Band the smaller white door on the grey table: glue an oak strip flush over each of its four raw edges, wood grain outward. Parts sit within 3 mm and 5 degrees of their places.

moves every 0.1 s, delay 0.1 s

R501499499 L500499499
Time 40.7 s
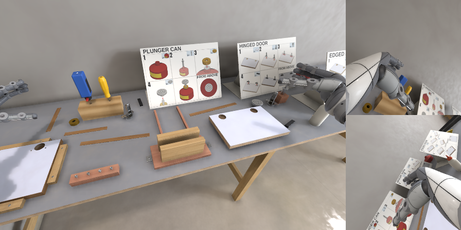C541 R585548352436501577577504564104t509490633i525612635m507613635r489613631e620622259 L388565343579503561555540427104t509510633i525388635m507387635r489387631e360600211

R504498499501500497500t501503501i500497501m500496500r500496500
R510497498502500492500t501507501i500493501m500493500r500493500
R516495497503501487500t502510500i500490500m500490500r500490500
R519494497504501484500t502511500i500490500m500489500r500489500
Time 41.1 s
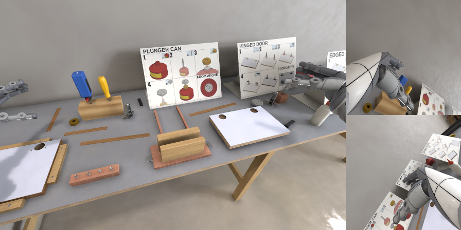C541 R588547352436505577577496564096t509495634i525607636m506608635r489608631e623620257 L388565343579503561555540427104t509510633i525388635m507387635r489387631e360600211

R521494497504501482500t502509499i500491499m500489500r500489500
R521493497504501482500t501509500i500491500m500489500r500489500 L501499499
R521494497504501482500t502510500i500490500m500489500r500489500e517486482
R519494497504501482500t502510500i500490500m500489500r500489500
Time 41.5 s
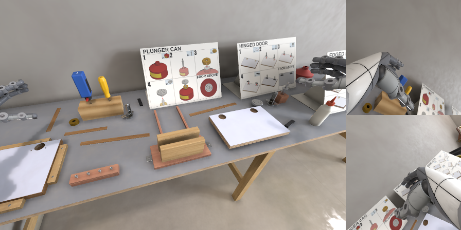C541 R596546351440516578574475562074t511506634i525596635m506596635r489596631e632613249 L388565343579503561555540427104t509510633i525388635m507387635r489387631e360600211

R516495498504501482500t502511500i500489500m500489500r500489500
R514497497505501482500t502511500i500489500m500494500r500495500
R511499497505501482500i500495500m500495500r500495500
R508500497504501482500t500502500i500496500m500496500r500496500
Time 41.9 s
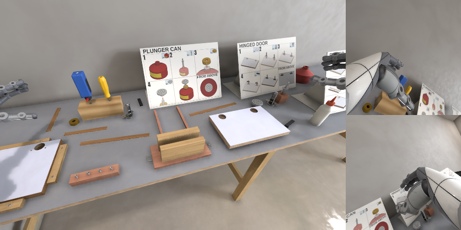C541 R604544351448528581563449558046t514520634i525581636m506582635r489583631e639607241 L388564343579503561555540427104t509510633i525388635m507387635r489387631e360600211

R504501497504501482500t500498500i500499500m500499500
R501503496504501482500t500504499i500494499m500498499
R498504496504500482500t500500501i500499500m500499500
R495506496504500482500t500502500i500498500
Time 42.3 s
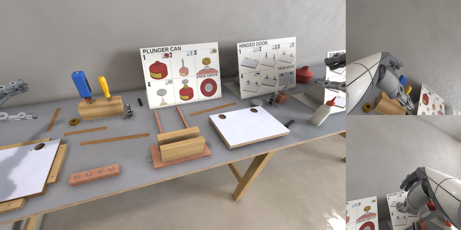C541 R606546350458537583546430554040t514522633i525577635m506580635r489579631e643601234 L388565343579503561555540427104t509510633i525388635m507387635r489387631e360600211

R492507496504501482500t500507499i500497499m500497500
R490509496504501482500t500502500i500500499m500499500e501498493
R488510497504501482500t500499500i500502500
R486510496504500482500m500501500
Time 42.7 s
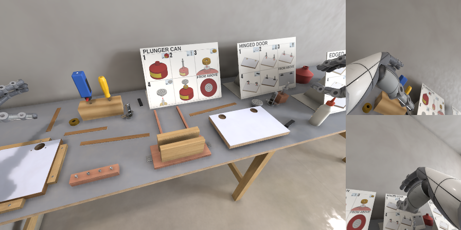C541 R603549349469541586528418550033t515527633i525575634m506577635r489579631e645598229 L388564343579503561555540427104t509510633i525388635m507387635r489387631e360600211

R486510496504500483500
R487510496504501483500
R489509496503501485500
R491507497502500488500
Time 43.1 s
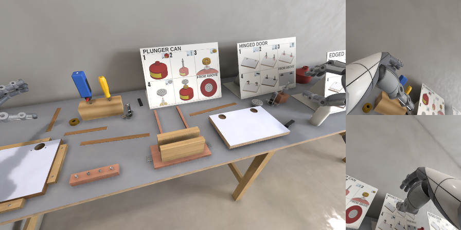C541 R597554348483542589502410543039t514523634i525578635m506578635r489579631e645597227 L388565343579503561555540427104t509510633i525388635m507387635r489387631e360600211

R494504498501500492500
R498501498501500497500
hold
hold
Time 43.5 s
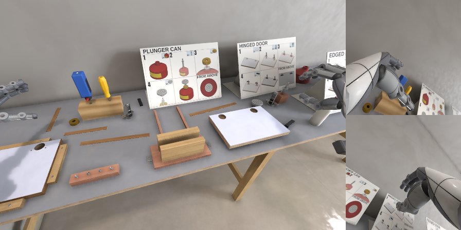C541 R595556347487542590494409541039t514523634i525578635m506578635r489579631e646596226 L388565343579503561555540427104t509510633i525388635m507387635r489387631e360600211

hold
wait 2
R500498498
hold
hold
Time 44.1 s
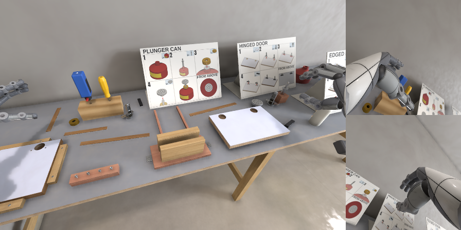C541 R595556347487542590494409541039t514523634i525578635m506578635r489579631e646596226 L388565343579503561555540427104t509510633i525388635m507387635r489387631e360600211

hold
B497497503
B491488512
B482477524
B474467534
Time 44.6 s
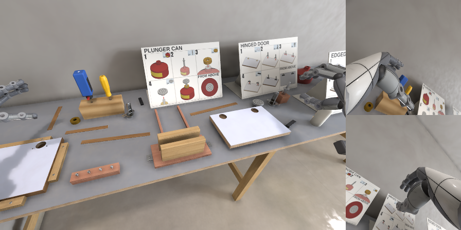C541 R596556347487542590494409542039t514523634i525578635m506578635r489579631e647596224 L389565343579503561555539427104t509510633i525388635m507387635r489387631e361600210

B469460541
B466454546
B465452548
B466455546
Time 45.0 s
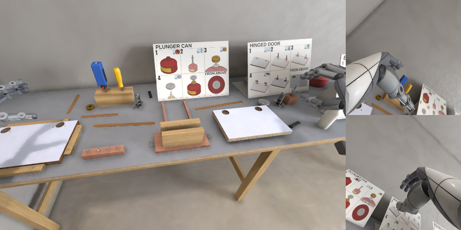C541 R596556347487542590494409541039t514523634i525578635m506578635r489579631e646596225 L389565343579503561555540427104t509510633i525388635m507387635r489387631e361600211

B469460542
B475467534
B483478523
B492489512
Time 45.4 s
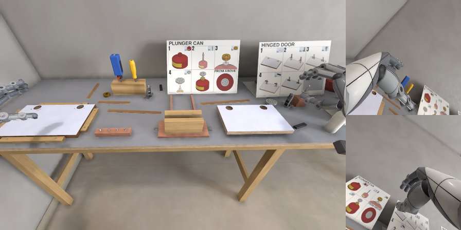C540 R595556347487542590494409541039t514523634i525578635m506578635r489579631e645596227 L388564344579503561555540427104t509510633i525388635m507387635r489387631e360600213

hold
hold
hold
hold
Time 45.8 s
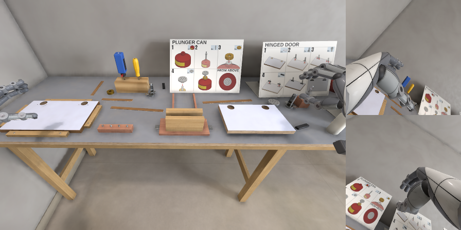C541 R595556347487542590494409542039t514523634i525578635m506578635r489579631e646596225 L388565343579503561555540427104t509510633i525388635m507387635r489387631e360600211

hold
hold
hold
hold
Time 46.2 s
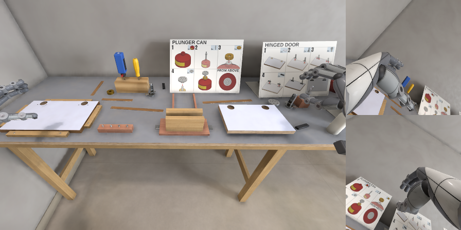C541 R595556347487542590494409541039t514523634i525578635m506578635r489579631e646596226 L388564343579503561555540427104t509510633i525388635m507387635r489387631e360600212

hold
hold
R500501499 L500501499
R500506499e500507500 L500506499e500507500
R500513499e500514501 L500512499e500514501
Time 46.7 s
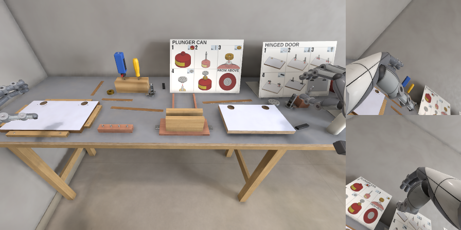C541 R595556347487542590494409541039t514523634i525578635m506578635r489579631e646596226 L388565343579503561555540427104t509510633i525388635m507387635r489387631e360600211

R500518499e500519500 L500518499e500519500
R500522499e499521499 L500522499e501521500
R500524499e499522498 L500524499e502522500
R500521499e499521499 L500521499e501521500
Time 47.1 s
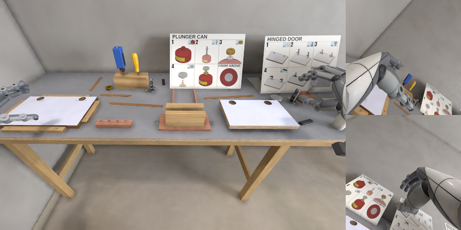C541 R595558347487542590494409541039t514523634i525578635m506578635r489579631e646596225 L388566343579503561555540427104t509510633i525388635m507387635r489387631e361599211

R500517499e500519500 L500518499e499519500
R501517499e501518501 L500517499e499518500
R501519499e501520500 L500519499e499520500
R500521499e500522500 L500521499e500522500
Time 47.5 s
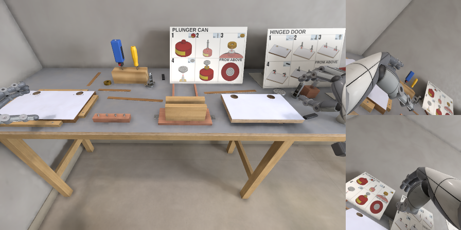C541 R595558347487542590494409541039t514523634i525578635m506578635r489579631e645596225 L388566343579503561555540427104t509510633i525388635m507387635r489387631e361599211

R500521499e500521500 L500521499e500522500
R500520499e500521500 L500520499e500521500
R500518499e500520501 L501518499e500520500
R500519499e500520500 L501519499e500519500
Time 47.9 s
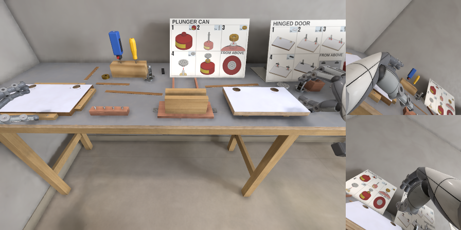C541 R595558347487542590494409541039t514523634i525578635m506578635r489579631e645596225 L388566343579503561555540427104t509510633i525388635m507387635r489387631e361600211

R500519499e500519500 L500519499e500519500
R500517499e501518500 L500517499e499519500
R500518499e501519501 L500518499e499520501
R500516499e501519502 L500516499e498519501
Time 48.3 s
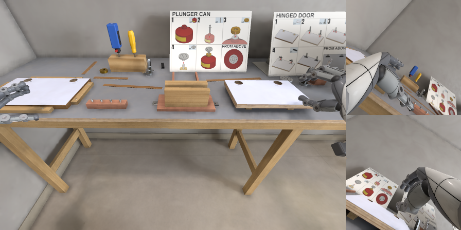C541 R595557347487542590494409541039t514523634i525578635m506578635r489579631e645596225 L388566343579503561555540427104t509510633i525388635m507387635r489387631e361599211

R500511499e502515502 L500511499e498515501
R500505499 L500505499
hold
hold
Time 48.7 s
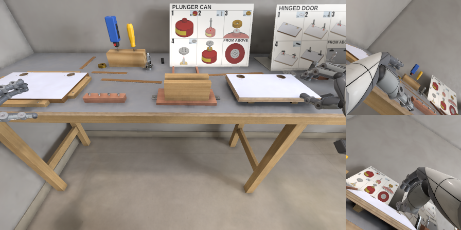C541 R595556347487542590494409541039t514523634i525578635m506578635r489579631e646596226 L388564343579503561555540427104t509510633i525388635m507387635r489387631e360600211

hold
hold
R496507504
R491516509
R491523510500501500500
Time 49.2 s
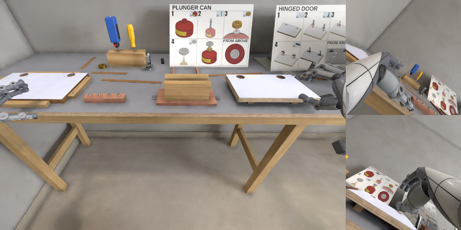C541 R595557348487542590494409541039t514523634i525578635m506578635r489579631e645597227 L388565343579503561555540427104t509510633i525388635m507387635r489387631e360600212

R493526507
R496524503
R499519500
R500510499
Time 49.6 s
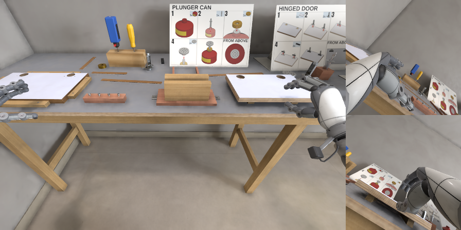C541 R592567351488542590494409541039t514523634i525578635m506578635r489579631e640607228 L388565343579503561555540427104t509510633i525388635m507387635r489387631e360600211

R500502499
hold
hold
R498504508
R495509517
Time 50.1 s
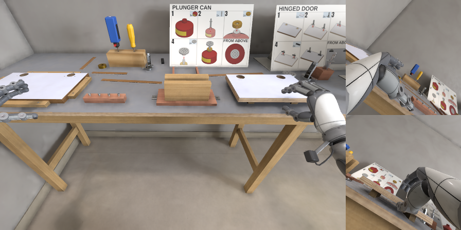C541 R591571351488542590494409542039t514523634i525578635m506578635r489579631e639608227 L388565343579503561555540427104t509510633i525388635m507387635r489387631e360600211

R495508521500499500500
R496505521
R497502521
R497500520
